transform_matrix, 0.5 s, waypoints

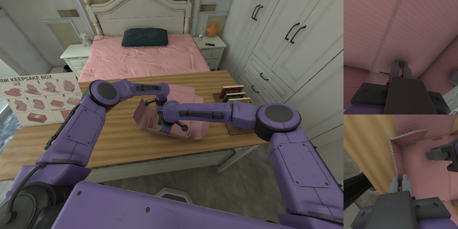R 444 117 73, 3 23 -97, 100 -5 2, 13. L 561 166 18, -25 1 -97, -93 -27 24, 12. Base. Head 10 53. Camera 120 13 681, 59 11 -80, 18 -98 0
right matrix: 0.046 0.998 0.032 0.444 0.971 -0.052 0.232 0.117 0.233 0.020 -0.972 0.073; gripper: 0.013
left matrix: 0.261 -0.931 -0.254 0.561 -0.962 -0.273 0.013 0.166 -0.081 0.240 -0.967 0.018; gripper: 0.012
base: 0.000 0.000 0.000
head: 0.183 0.932

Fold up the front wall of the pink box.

right matrix: 0.051 0.999 0.017 0.455 0.951 -0.054 0.306 0.115 0.306 0.000 -0.952 0.068; gripper: 0.012
left matrix: 0.257 -0.928 -0.271 0.557 -0.962 -0.272 0.020 0.166 -0.092 0.256 -0.962 0.010
base: 0.000 0.000 -0.001
head: 0.185 0.932
